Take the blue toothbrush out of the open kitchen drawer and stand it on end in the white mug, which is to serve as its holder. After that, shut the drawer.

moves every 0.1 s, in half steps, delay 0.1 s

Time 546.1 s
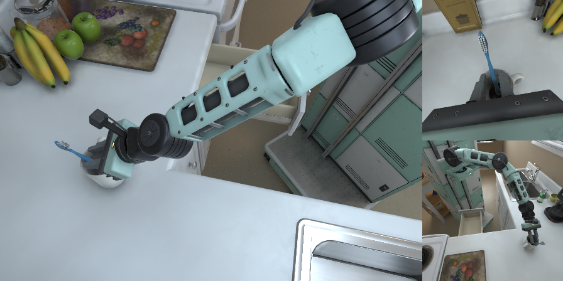C564 R427642306418557506508500600026e544562323

hold
hold
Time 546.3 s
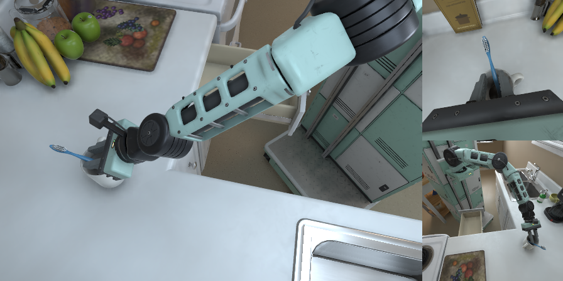C564 R427642306418557506508500600026e544562323

hold
R520484498501500502500
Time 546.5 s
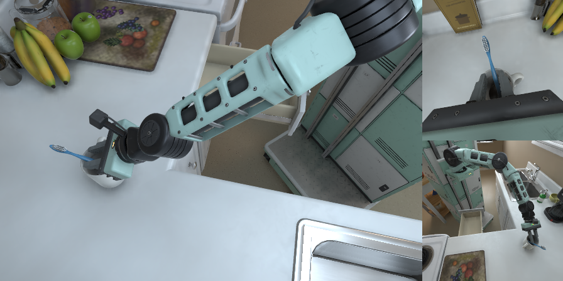C564 R427642306418557506508500600026e544562323

R540472498
R571464499505500502500
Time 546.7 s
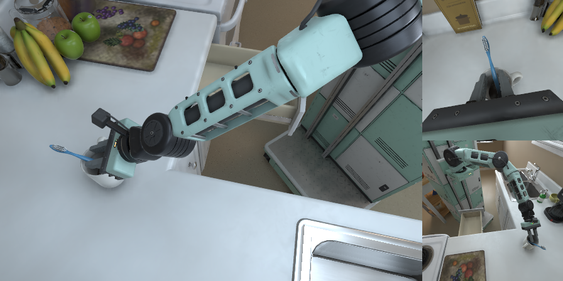C564 R430640306418557506508500600026e546561321

R595466510509502500500
R611480522513502499500
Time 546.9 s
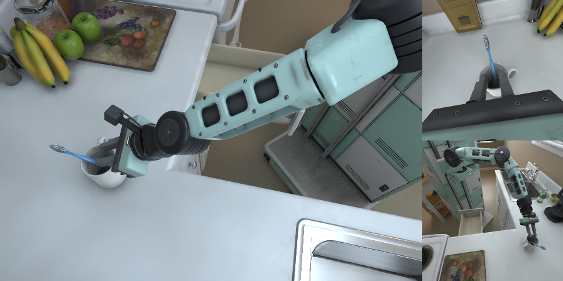C564 R438637306418556508508498600026e553557316

R615498536519502496500
R616510542521502497500
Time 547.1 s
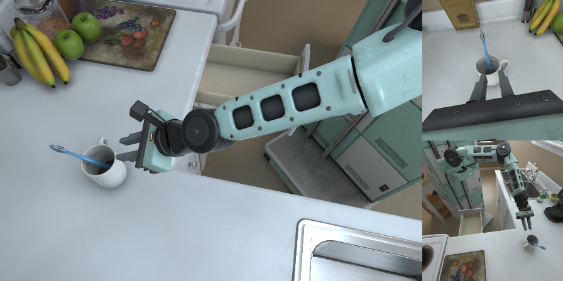C564 R450635309418556511508492599026e565554309

R615514545523502496500
R618520546524504493500
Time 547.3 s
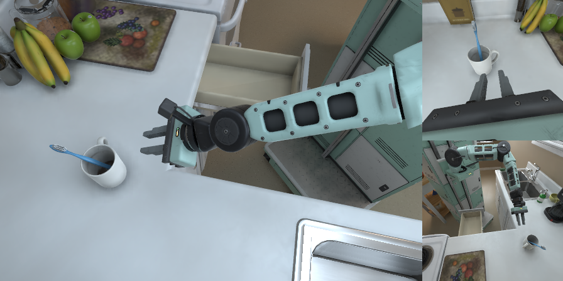C564 R462636314419556516508485598026e577555304

R617520548524504493500
R618518546524504493500e586500486
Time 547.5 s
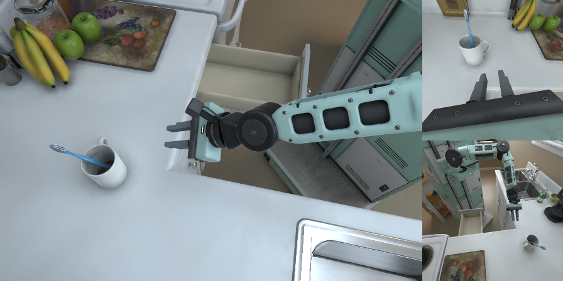C564 R474638318420557521509476597026e587555301

R618518546521504493500
R619520547520504491500
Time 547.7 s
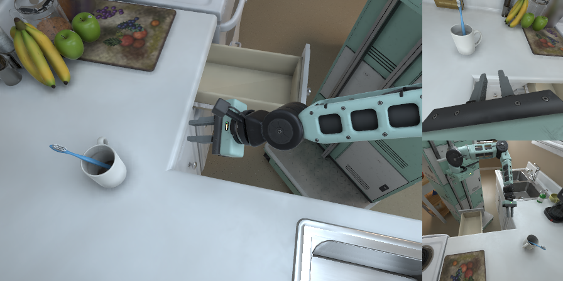C564 R486640323422556527509468594026e597555299

R619520547518504492500
R618518546517506493500
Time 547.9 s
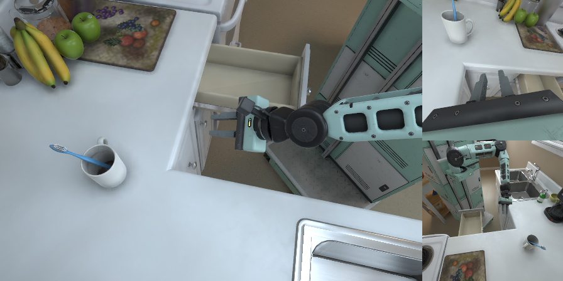C564 R498642328424557531509462592026e606555299

R620518545514508492500
R621520546514510492500e557472507
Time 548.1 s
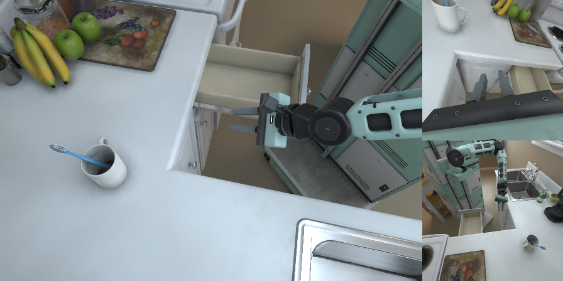C564 R511644333426557536510457589026e614554299

R618520546512512493500e546474508
R618520546510514494500e537470509
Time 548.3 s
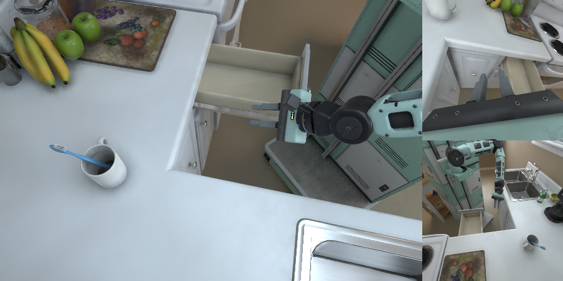C564 R523646338429557541512452587026e620551300

R617520544506514494500e535472510
R618524546506514494500e523472508
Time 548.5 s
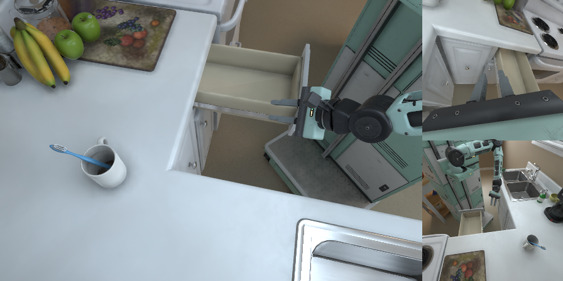C564 R535648343432557546515449585026e625549301

R616528547506512494500
R610538548506512494500e508500502
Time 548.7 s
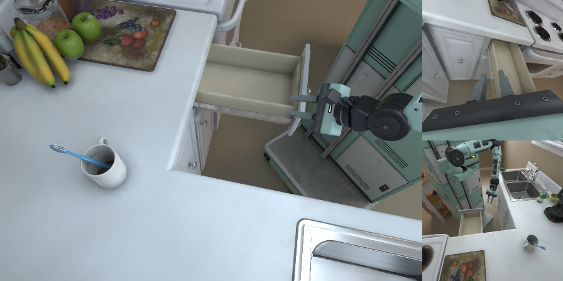C564 R547651348435557550518448583026e629546302

R606550548506512494500
R593566551506512494500e496542493
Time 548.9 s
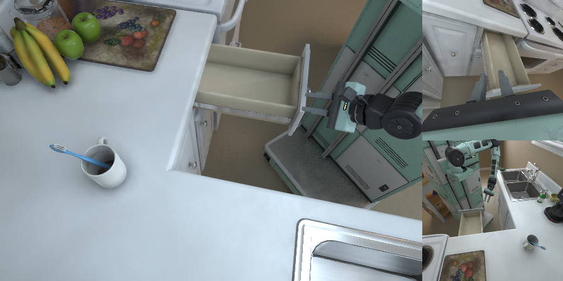C564 R559655353438557554520446581026e631546303

R580580551504510495500e499570494
R560590549502508496500e506588494
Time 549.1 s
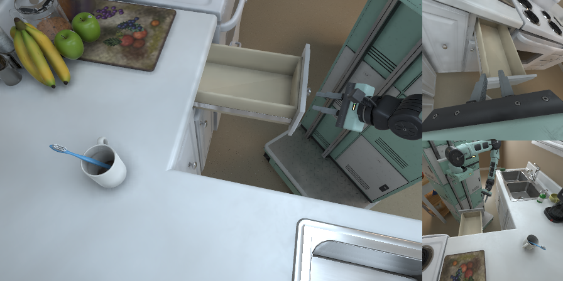C564 R568663358441557557523444579026e632550302

R543592543502506496500
R525584536501504497500e494584501
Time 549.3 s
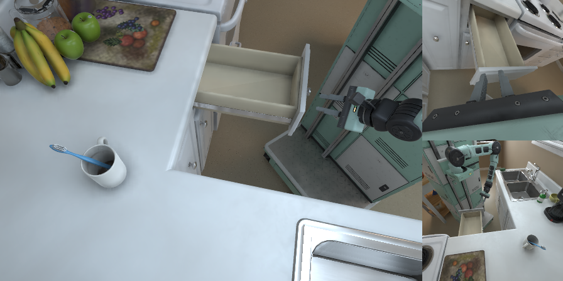C564 R574672363443557559524443578026e633560302

R510570526e486572503
R504550519e493550504
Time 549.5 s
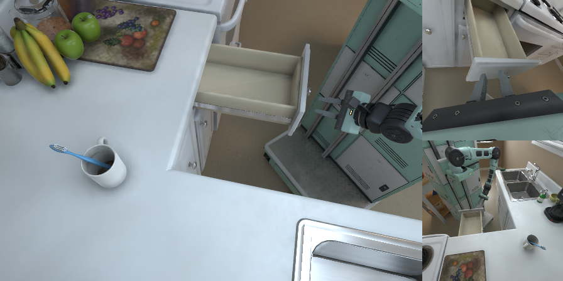C564 R576681367443557560524442578026e632569302

R502532512e500532504
Re501512502
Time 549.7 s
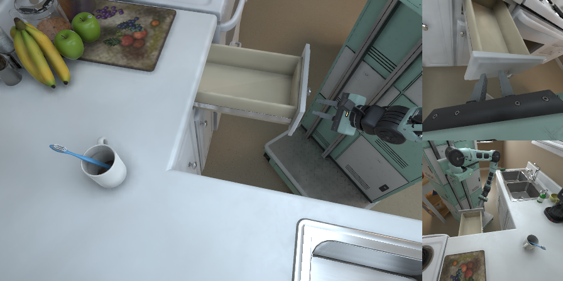C564 R576686368444557560524442578026e631575302

R501504502
hold
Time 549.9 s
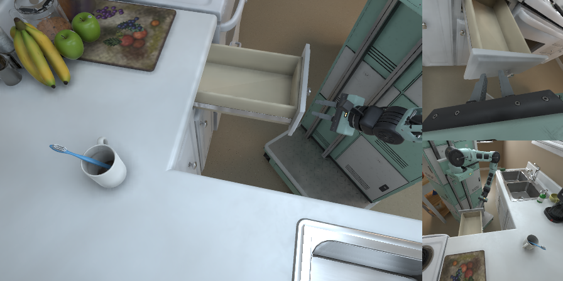C564 R576687369444557560524442578026e631577303

hold
hold
